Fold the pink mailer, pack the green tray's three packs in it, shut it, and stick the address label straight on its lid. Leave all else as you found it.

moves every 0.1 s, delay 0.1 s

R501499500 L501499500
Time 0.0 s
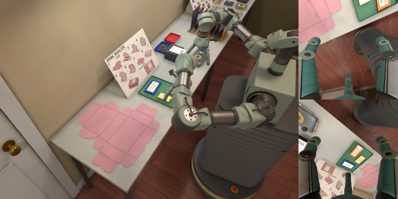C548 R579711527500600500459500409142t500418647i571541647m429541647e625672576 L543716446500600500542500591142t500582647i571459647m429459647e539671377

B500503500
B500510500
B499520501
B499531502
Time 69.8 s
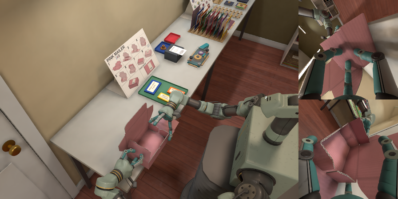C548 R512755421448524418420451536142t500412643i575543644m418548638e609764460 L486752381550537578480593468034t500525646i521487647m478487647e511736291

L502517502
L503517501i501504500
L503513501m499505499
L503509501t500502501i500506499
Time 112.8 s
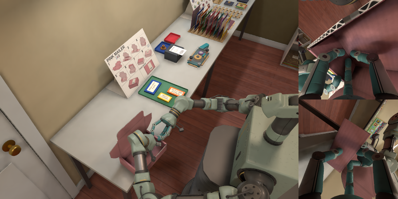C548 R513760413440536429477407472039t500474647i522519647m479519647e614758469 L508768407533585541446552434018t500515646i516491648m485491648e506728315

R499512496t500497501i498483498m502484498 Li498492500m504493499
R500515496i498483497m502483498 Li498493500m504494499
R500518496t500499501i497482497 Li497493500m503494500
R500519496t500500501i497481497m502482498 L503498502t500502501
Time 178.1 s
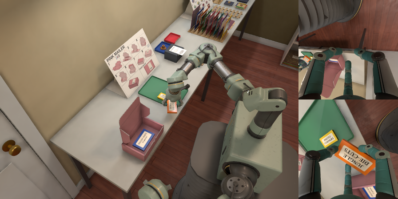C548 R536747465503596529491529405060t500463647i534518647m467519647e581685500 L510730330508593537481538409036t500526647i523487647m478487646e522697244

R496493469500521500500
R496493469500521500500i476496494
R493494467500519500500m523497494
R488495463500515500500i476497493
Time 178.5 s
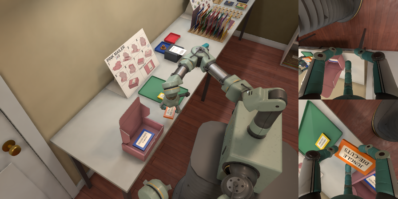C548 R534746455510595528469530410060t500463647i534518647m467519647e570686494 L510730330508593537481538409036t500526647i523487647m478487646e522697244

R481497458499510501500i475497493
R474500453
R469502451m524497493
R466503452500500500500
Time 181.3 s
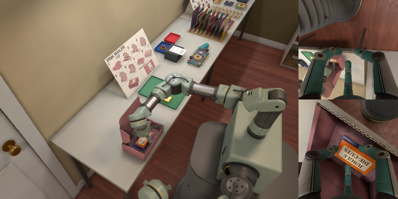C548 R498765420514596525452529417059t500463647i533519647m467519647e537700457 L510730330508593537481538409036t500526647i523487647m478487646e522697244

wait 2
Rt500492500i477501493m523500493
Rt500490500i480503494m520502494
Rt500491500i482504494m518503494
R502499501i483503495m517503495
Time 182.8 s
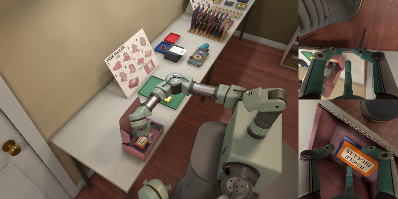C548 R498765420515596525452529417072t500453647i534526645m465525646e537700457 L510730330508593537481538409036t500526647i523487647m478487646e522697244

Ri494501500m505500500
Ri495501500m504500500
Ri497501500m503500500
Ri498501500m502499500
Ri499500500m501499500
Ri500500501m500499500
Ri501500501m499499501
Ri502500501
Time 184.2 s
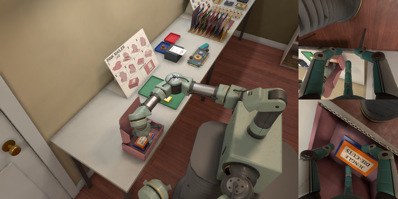C548 R497765420514596525452529417077t500453647i539524647m461523647e537700457 L510730330508593537481538409036t500526647i523487647m478487646e522697244

Rm496501500
R502499501i499500500
R502499502
Rm497501500
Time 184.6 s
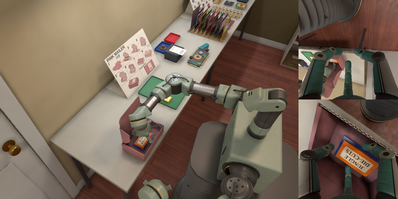C548 R498765420514596525452529417079t500452647i542524647m460523646e537700457 L510730330508593537481538409036t500526647i523487647m478487646e522697244

Rm497501500
R502496501
R502490501m500501500
R501482500m502500500
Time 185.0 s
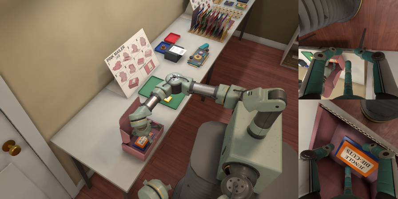C548 R498765421514596525452529417081t500452647i542524647m457524646e537700457 L509730330508593537481538409036t500526647i523487647m478487646e522697244

R501475500
R501476500
hold
R501494501
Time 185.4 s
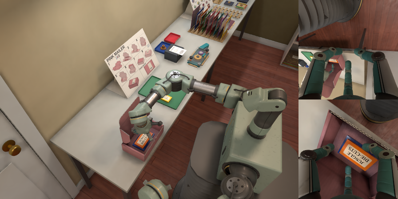C548 R498758421514596525452529417080t500452647i542524647m458524646e537695458 L510730330508593537481538409036t500526647i523487647m478487646e522697244

hold
hold
hold
R515485498t500503500i496498500m504498500
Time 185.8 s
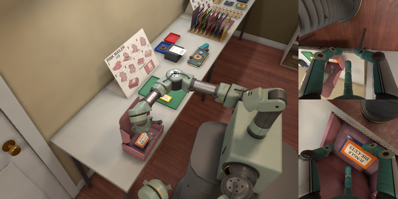C548 R498757421515596525452529417080t500452647i542524647m458524646e537694458 L510730330508593537481538409036t500526647i523487647m478487646e522697244

R530473497t500513498i484491497m516491497
R543468502t500505499i494497499m506497499
R548474510t500499500i502501500m498501500
R549482524m493504502
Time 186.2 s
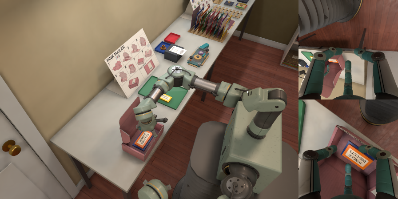C548 R506750420514596525452529417059t500461646i532518645m468519645e539690462 L509730330508593537481538409036t500526647i523487647m478487646e522697244

R547488536
R542493545
R537495549500498499500
R528498547500494499500
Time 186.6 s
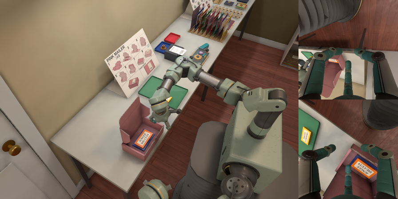C548 R523745431514596525452529417072t500456646i538522646m462523647e550687477 L510730330508593537481538409036t500526647i523487647m478487646e522697244

R519500544500490500500
R509502538500485500500
R503503534501481500500
R499504531501479500500
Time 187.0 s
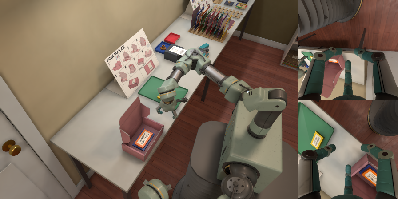C548 R530745448511596526462529412073t500456646i538522646m461523647e564685490 L510730330508593537481538409036t500526647i523487647m478487646e522697244

R498505530500478500500
R497505529500478500500
R497504529500477500500
R497505529500477500500
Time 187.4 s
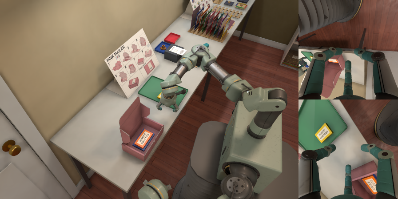C548 R529747459504596529487529405073t500456646i538522646m461523647e572684495 L510730330508593537482538409036t500526647i523487647m478487646e522697244

R497505529500477500500
R497505528500478500500
R497504528501478501500
R498504528500478501500
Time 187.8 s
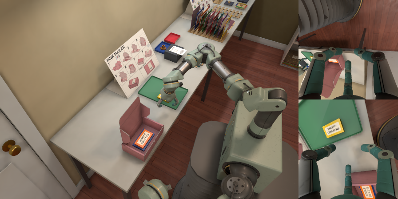C548 R528749469496596528515529405073t500456646i539522646m461523647e581684500 L510730330508593537481538409036t500526647i523487647m478487646e522697244

R498504528500477501500
R498504527500477500500
R497505527500477500500
R497505527500478500500
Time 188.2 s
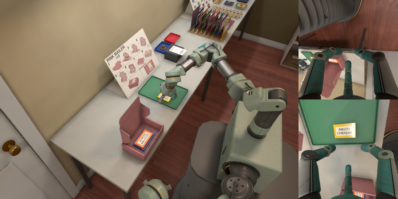C548 R526751479487596526541529414073t500456646i539522646m461523647e591685504 L510730330508593537481538409036t500526647i523487647m478487646e522697244

R498505527500478500500
R498504526501478500500
R498504526501477501500
R498504526500477501500
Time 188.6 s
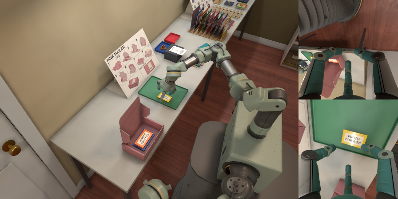C548 R525753489481596521564529429073t500456646i539522646m461523647e599686506 L510730330508593537481538409036t500526647i523487647m478487646e522697244

R499504525500479501500
R499502517500485500500
hold
hold
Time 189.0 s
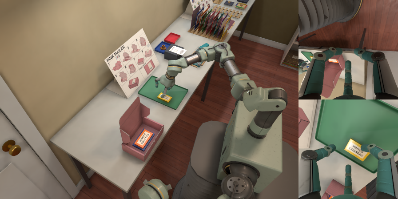C548 R524755497476596516579529446073t500456646i539522646m461523647e605688507 L510730330508593537481538409036t500526647i523487647m478487646e522697244

R501499499
hold
hold
hold
hold
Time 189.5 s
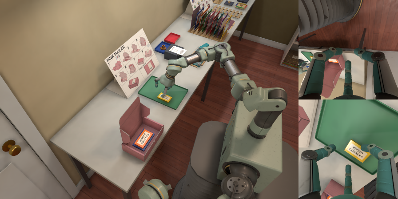C548 R524755498476596515581529449073t500456646i539522646m461523647e605688507 L510730330508593537481538409036t500526647i523487647m478487646e522697244

hold
R500498499
R500498498
hold
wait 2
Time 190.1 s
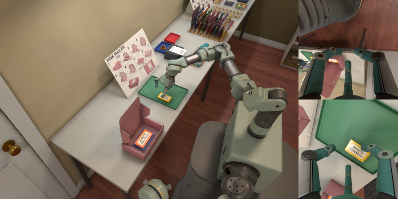C548 R523755498476596516581529449073t500456646i539522646m461523647e605688507 L510730330508593537481538409036t500526647i523487647m478487646e522697244

R501511500
R501522500
R501528500
R501525500
R501521500
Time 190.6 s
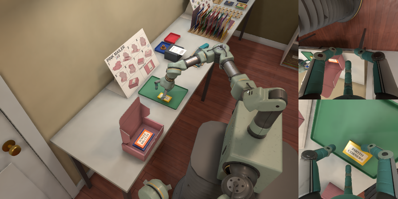C548 R523760498476596516581529449073t500456646i539522646m461523647e604691507 L510730330508593537481538409036t500526647i523487647m478487646e522697244

R501517500
R501510500
hold
hold
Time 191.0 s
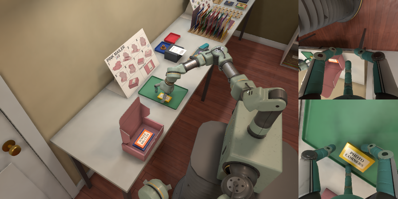C548 R523768498475596515581529449072t500456646i539522646m462522646e604694507 L510730330508593537481538409036t500526647i523487647m478487646e522697244

hold
R501502500t500504500i496499500m503498500
Rt500512500i490495500m510494500
R502502499
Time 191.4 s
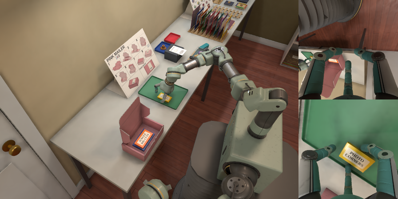C548 R523768498475596515581529449071t500457646i538522646m462522646e604694507 L510730330508593537481538409036t500526647i523487647m478487646e522697244

Rt500507498i490495498m510495498
R502501498t500517494i477487492m523488491
R502500499t500525489i465481482m535482481
R502499499t500523490i465483481m535483481
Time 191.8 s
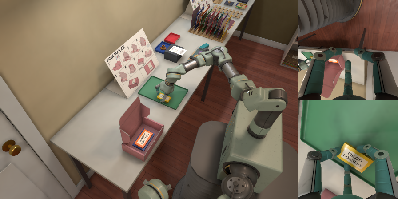C548 R524769497476596515581529449043t500476643i530512645m470512645e604694507 L510730330508593537481538409036t500526647i523487647m478487646e522697244

Rt500486506i498507502m501507502
Rt500474511i498511503m501512503
Rt500471511i498512503m501513503
Rt500490502
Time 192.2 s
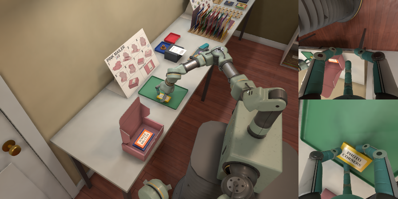C548 R524769497475596516581529449046t500473645i531512646m469512646e604694507 L510730330508593537481538409036t500526647i523487647m478487646e522697244

Rt500502499i496506500m504506500
Rt500506498i495506500
Ri494505499m505505500
Rm506504500
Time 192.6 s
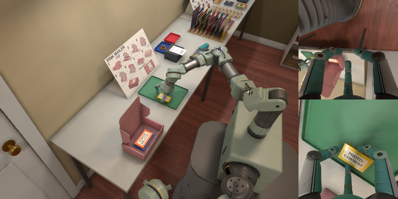C548 R523768497475596516581529449054t500466647i531517647m469518647e604694507 L510730330508593537481538409036t500526647i523487647m478487646e522697244

Rt500501500i494503499m507503500
R502499499i493502499m507502499
R502494499m508502499
R502483499i492501499m508501499
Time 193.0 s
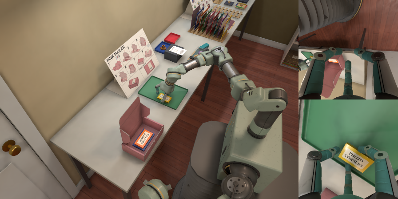C548 R524768497475596516581529449053t500468647i531519647m469518648e604694507 L510730330508593537481538409036t500526647i523487647m478487646e522697244

R501467500i491499498
R501463499i491497498m509498498
R501474499i490496498m510497498
Rm510496497
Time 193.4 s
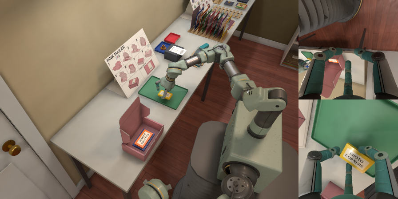C548 R524758497475596516581529449054t500468647i531520648m469520648e605690507 L510730330508593537481538409036t500526647i523487647m478487646e522697244

Ri489496497m511496497
Ri489496497m511496497
Rm511496497
Ri488496497m512496497
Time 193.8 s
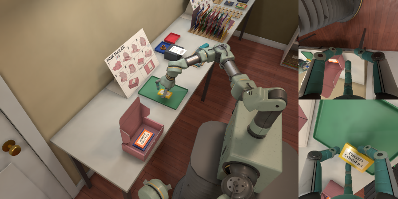C548 R524757497476596515581529449052t500468647i530518647m469518647e605689507 L510730330508593537481538409036t500526647i523487647m478487646e522697244

Rm512497496
R501497495500505500500i487496496m513497496e494497499
R502495487500513500500e489495498
R503493479500519500500i486497496m513498496e484493497
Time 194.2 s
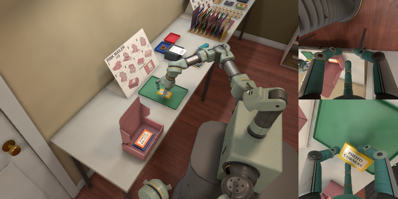C548 R524756496476596516579529446051t500468647i530516647m470516647e605689507 L510730330508593537481538409036t500526647i523487647m478487646e522697244

R505493475500521500500m514498496
R505492475500522501500i485498496
R505492476500522500500
R505492476500522500500m515498496
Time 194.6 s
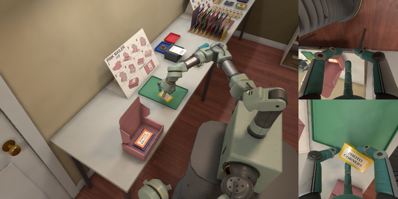C548 R525754488481596522562529427051t500468647i530516647m470516646e600687506 L510730330508593537481538409036t500526647i523487647m478487646e522697244

R504492475500522500500i484498496
R505493475500522500500m516498496
R505493475500522500500i483498496
R505493475500522500500
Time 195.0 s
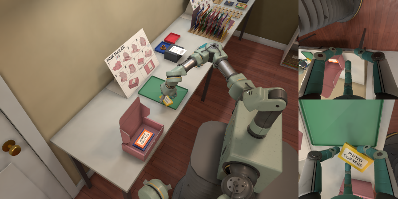C548 R527752479488596527539529413051t500468647i530516647m470516647e592686504 L510730330508593537481538409036t500526647i523487647m478487646e522697244

R505492475500521500500i482499495m517498496
R505493475500521500500
R506493475500522500500
R506493475500522499500i482498495m518498496
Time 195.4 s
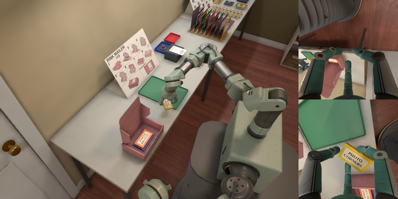C548 R529749470495595529514530406051t500468647i530517647m470516647e584685501 L510730330508593537481538409036t500526647i523487647m478487646e522697244

R506492474499522499500m519498495
R505492474499522500500i481497495
R505493474500522500500m520498495
R505493474500522500500i481497494
